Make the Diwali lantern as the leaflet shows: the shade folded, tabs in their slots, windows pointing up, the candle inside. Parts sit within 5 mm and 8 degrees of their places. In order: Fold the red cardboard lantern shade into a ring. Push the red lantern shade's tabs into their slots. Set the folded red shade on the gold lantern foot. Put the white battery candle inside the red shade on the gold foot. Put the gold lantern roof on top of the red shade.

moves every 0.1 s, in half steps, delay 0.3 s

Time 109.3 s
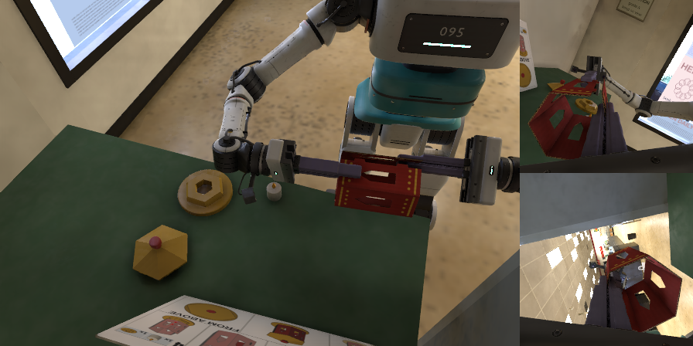C552 R543637357597500478508593535001e483651446 L563640367402500522518442580001e698648381

L502498499506500499500
hold
hold
hold
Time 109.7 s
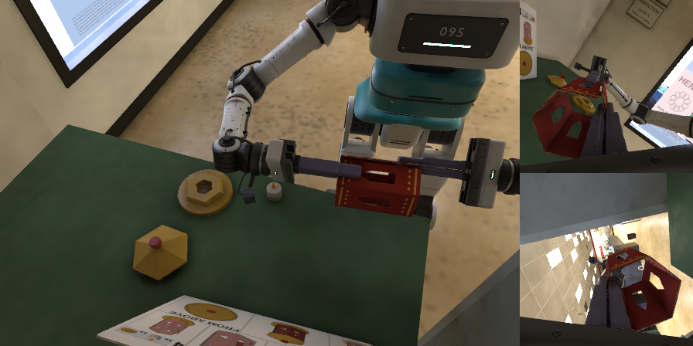C552 R543637357597500478508593535001e483651446 L563639365402500522516431570001e698646380

L501500497508500499500
L500500496518500497500
L500500496520500496500
L498500496518500497500
L500500496512500497500
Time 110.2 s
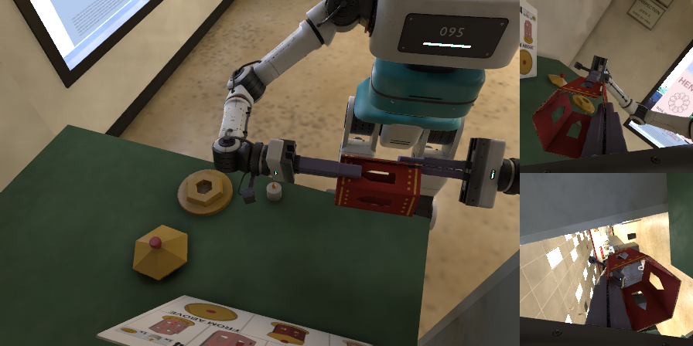C552 R543637357597500478508593535001e483651446 L563639365402500522515429569001e698646380

L500502496
hold
hold
hold
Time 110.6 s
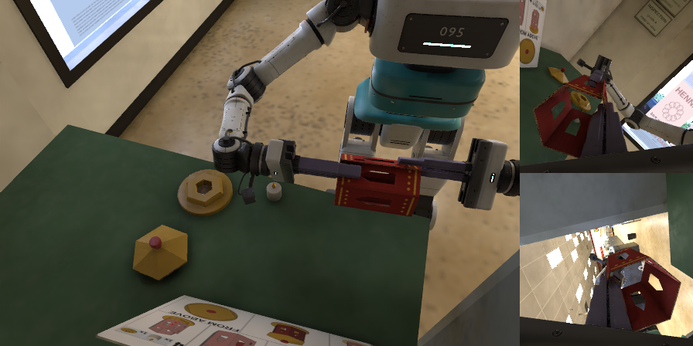C552 R543637357597500477508593535001e483651446 L563639364403500522513421560001e697644379

L501502497502498499519
hold
hold
hold
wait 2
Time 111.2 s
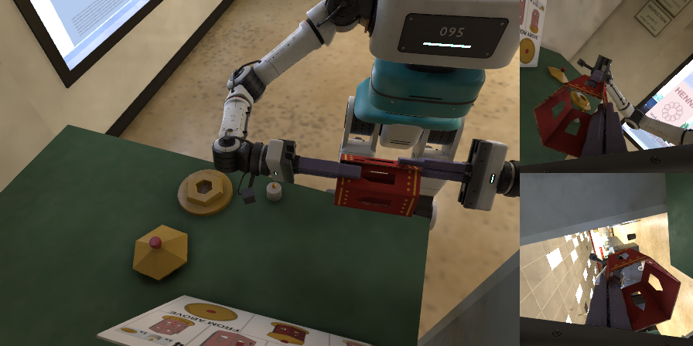C552 R543637357597500477508593535001e483651446 L563639364403500522514421560001e697645379

R492500501 L520498496
R478502505 L555498487
R456490510506502515500 L574500484
R428470515515506541500 L568500486
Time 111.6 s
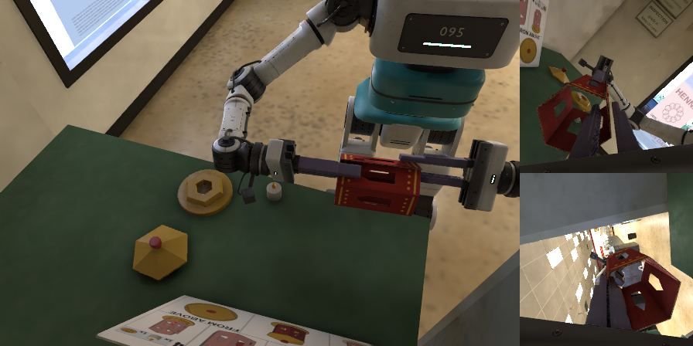C552 R543637357597500478508593535001e483651446 L563640364402500522513420559020e697645379

R408456518521510559500 L558498488
R399454519526512565500 L554498490
R396460521526512565500 L542500491
R392470522526510565500 L520502496
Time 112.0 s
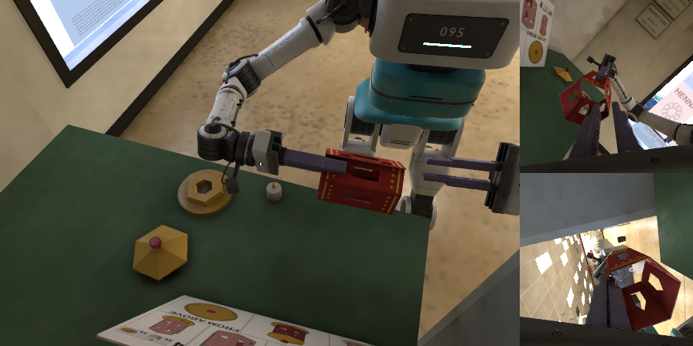C552 R533634359596515476496592540001e479643447 L576639361402500521512420559020e707644384

R388486524525510563500e502414473
R387504525525510563500e503414486 Le500500500
R383522526525510563500e504424498
R381540527525510563500e502434510
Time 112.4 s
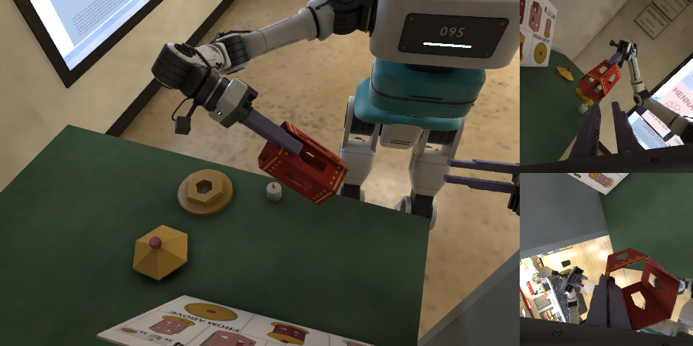C552 R510626364575562476459571557001e475622443 L585639359402500521513420559020e712643388

R382552529523510560500e499450513
R387556526521508554500e499466513
R409558521517506545500e498486510
R438558513512504532500
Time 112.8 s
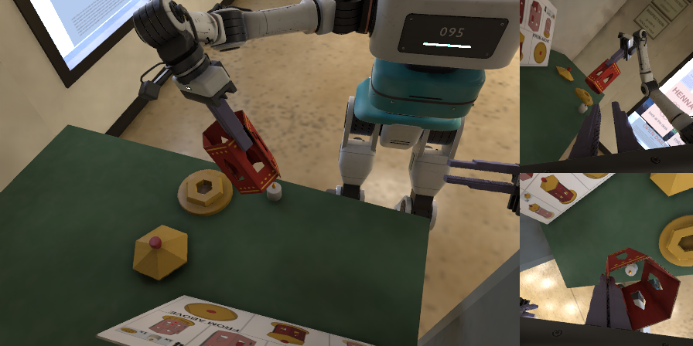C552 R484629370536592487439534572001e476605442 L585639359402500522513420559020e712643388

R466558506506500519500
R486556504503500507500
R498540501501500502500
R502518499
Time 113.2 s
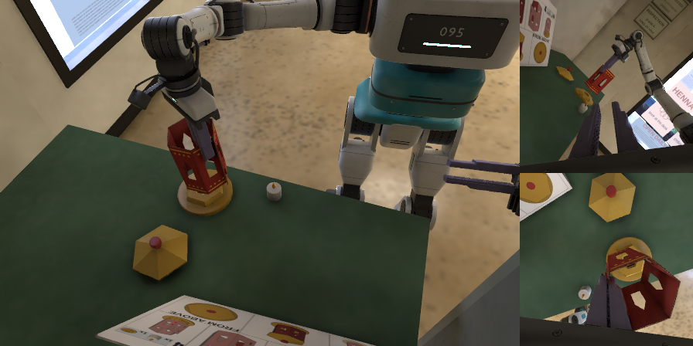C552 R464641375504600498437504578001e475602445 L585640359402500522513420559020e712643388

R502504499
hold
hold
hold
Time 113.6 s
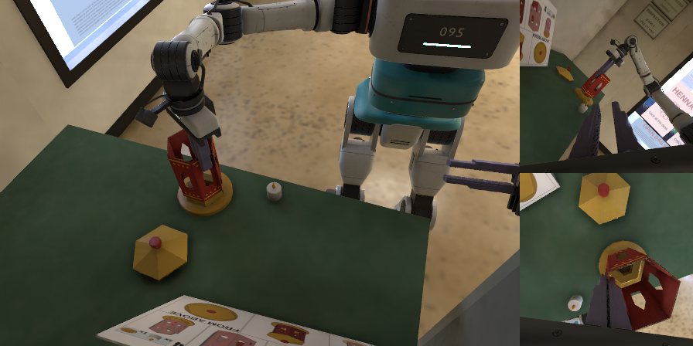C552 R463650375500600500437501578001e474605446 L585639359402500522513420559020e712643388

hold
hold
R502500499
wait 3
R498508501
R497516503501500502500
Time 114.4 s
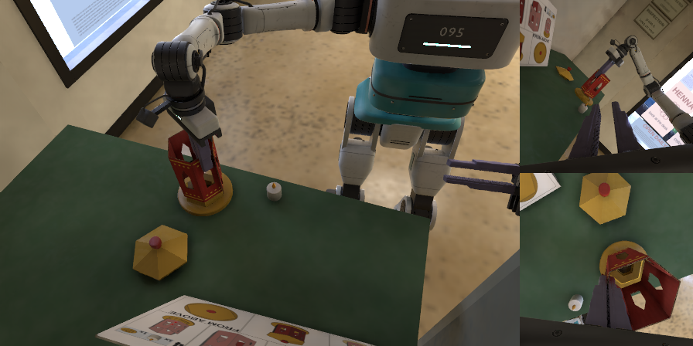C552 R463650375500600499437501578001e474605446 L585639359402500522513420559020e712643388

R497518503
R498518501
R500518500
R500518500
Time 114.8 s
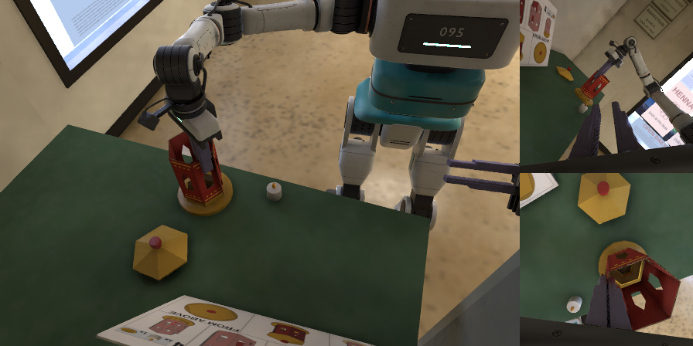C552 R463652375500600500437500578001e474605447 L585639359402500522513420559020e712643388

R500516500
R500514500
R500508500
hold
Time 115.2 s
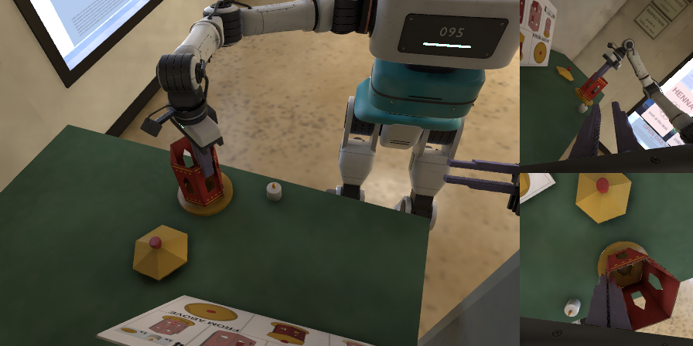C552 R463656375500600500437500578001e473607448 L585639359402500522513420559020e712643388

R500502500
hold
R500502500500500500519
hold
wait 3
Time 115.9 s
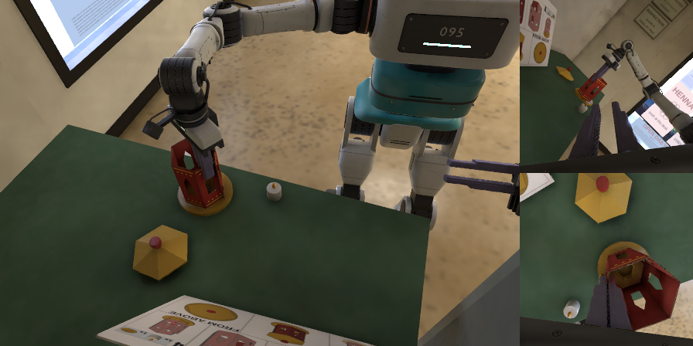C552 R463657376499600500437500578001e473607448 L585639359402500522513420559020e712643388

hold
R503454501
R507412501500500500509
R532418504
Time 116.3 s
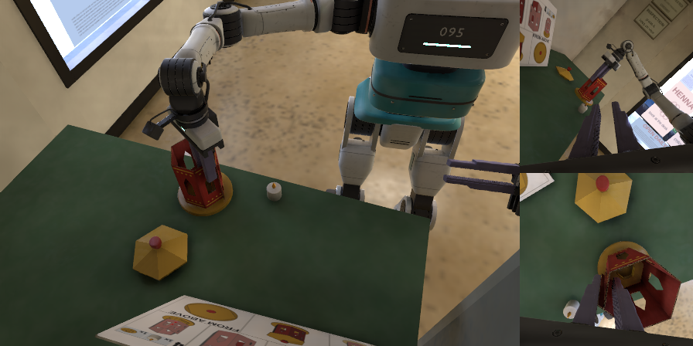C552 R463658376500600500437500578020e473608448 L585639359402500522513420559020e712643388

R558450508502500499523
R582484513
R598506515500500500534e496498515
R593524515e496504511
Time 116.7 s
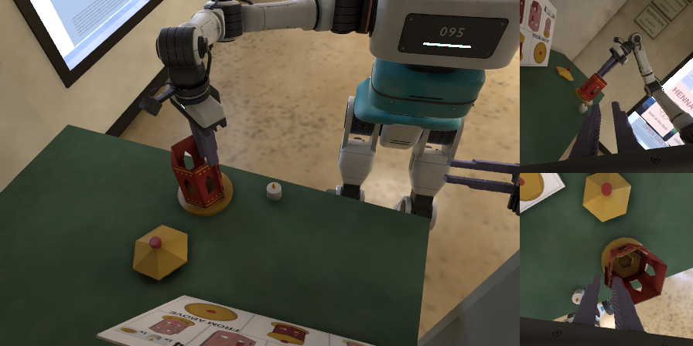C552 R467643376500600500437500578020e474603446 L585639359402500522513420559020e712643388

R582534513e497510503
R563550510
R547562508
R533572506
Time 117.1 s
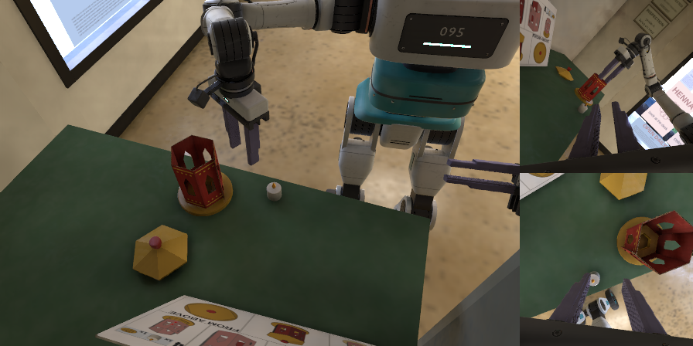C552 R487645379499600500437499578054e474603448 L585639359402500522513420559020e712643388

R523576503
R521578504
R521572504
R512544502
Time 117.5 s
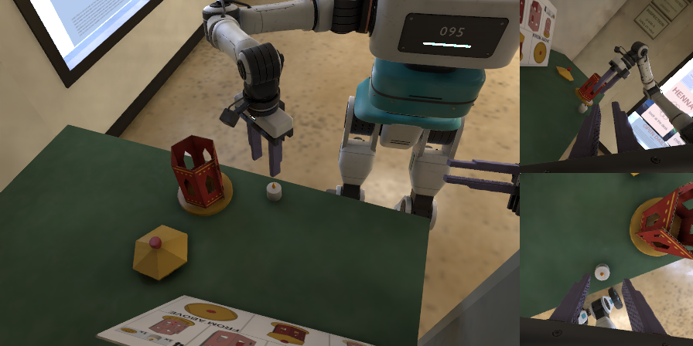C552 R496659381499600500437499578054e473607450 L585639359402500522513420559020e712643388

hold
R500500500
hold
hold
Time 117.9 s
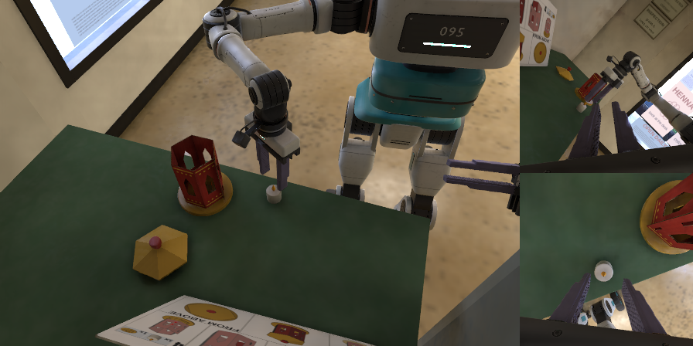C552 R500671381499600500437500578054e472612450 L585639359402500522513420559020e712643388

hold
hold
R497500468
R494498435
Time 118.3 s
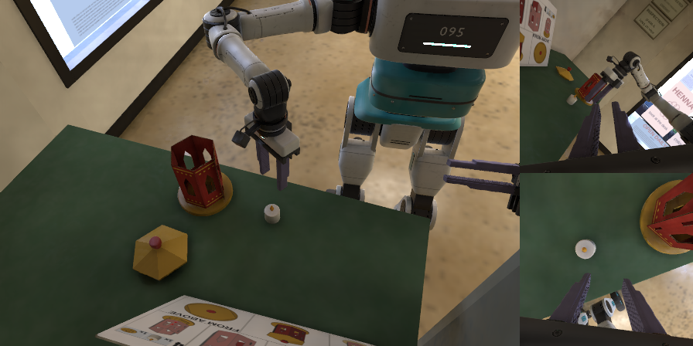C552 R500671381500600500437500578054e472612451 L585639359402500522513420559020e712643388

R496500424e524492433 L499500498
R494500431500500500500e524490440
R495498459 Le498506501
R498500486
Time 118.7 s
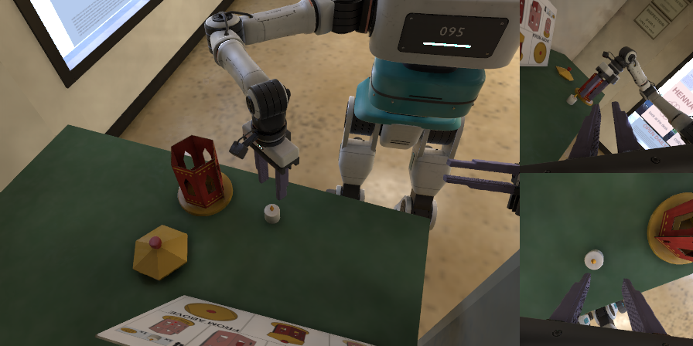C552 R499671372500600500437500578054e474612445 L585639359402500522513420559020e712643388

hold
hold
R500512500
R500526500
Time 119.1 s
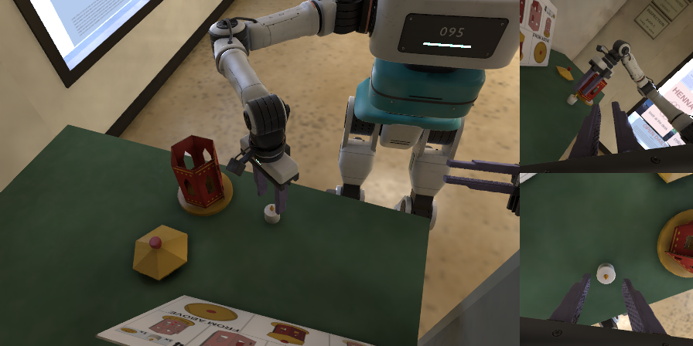C552 R498671365500600500437500578054e478611436 L585639359402500522513420559020e712644388

R498534501
R498534501
R500534500499500498500
R501534502
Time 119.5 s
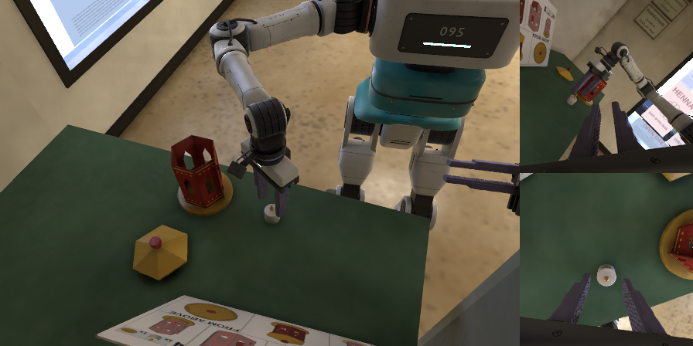C552 R498674365500600500437500578054e477612436 L585639359402500522513420559020e712643388

R500522500
hold
hold
R500500500500500500477
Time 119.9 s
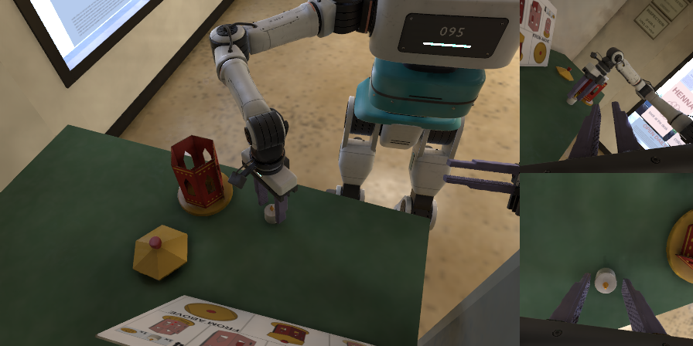C552 R498682365501600500437500578054e477615437 L585639359402500522513420559020e712643388

hold
hold
hold
hold
hold
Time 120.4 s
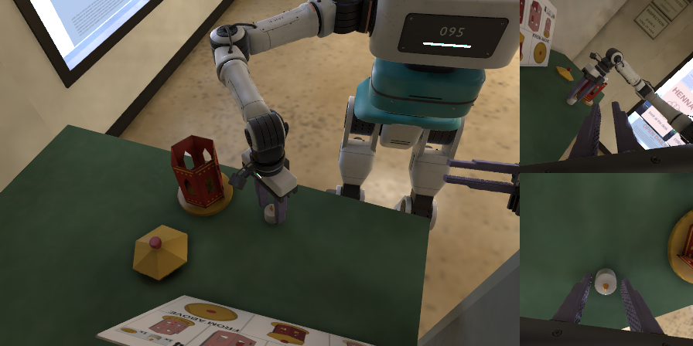C552 R498682365501600500437500578039e477615437 L585639359402500522513420559020e712643388

R502500499500500500495
hold
R500500500
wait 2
R496450502e499476503 Le500502500
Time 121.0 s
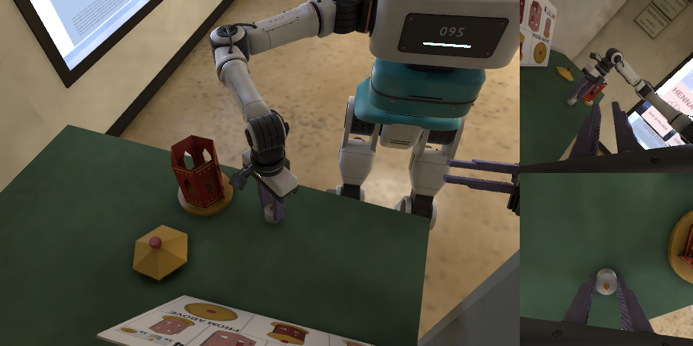C552 R498682365501600500437500578035e477615437 L585639359402500522513420559020e712643388

R493402503
R479386511
R464394518
R453398522
R449400524
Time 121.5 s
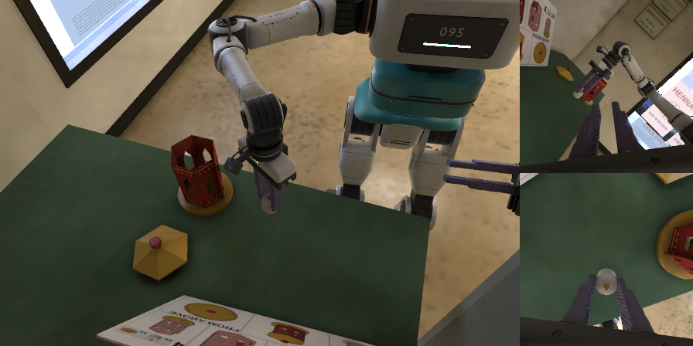C552 R497668365501600499437501578035e477611437 L585639359402500522513420559020e711644388

R446406525501500502500e500462515
R440418528e501454522
R429440533e498458527
R418460537e496468532
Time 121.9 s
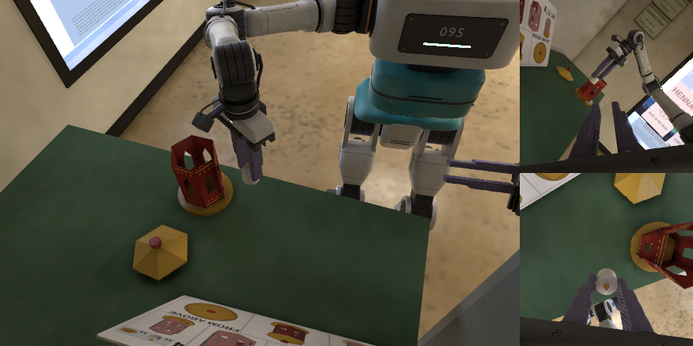C552 R486646370501600499437501578035e476604441 L585639359402500522513420559020e712644388

R405480543e493482535
R401494544
R422512536
R449522524
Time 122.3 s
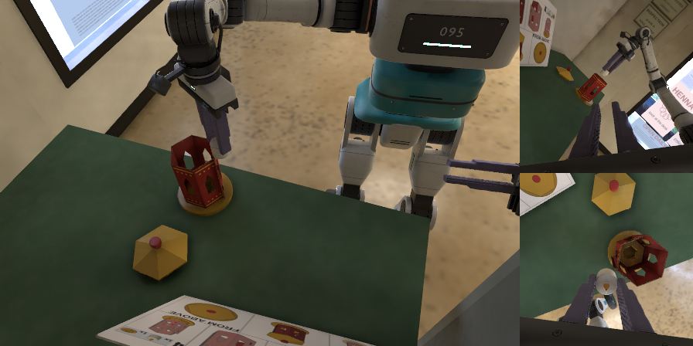C552 R470634378501600500437501578035e476595446 L585639359402500522513420559020e712644388

R474516511
hold
hold
hold
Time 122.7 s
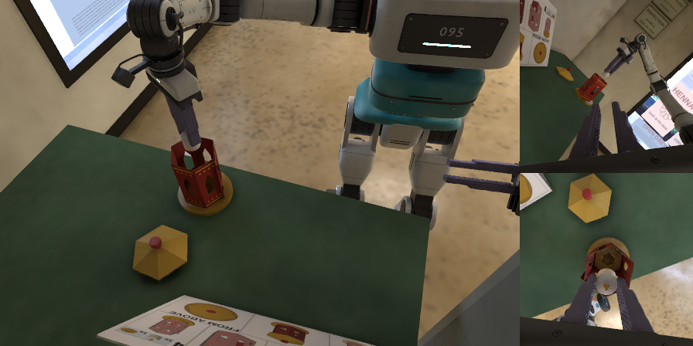C552 R455636385501600500437501578035e474596452 L585639359402500522513420559020e712644388

R502520499
R502544499
R499570498
R499590498
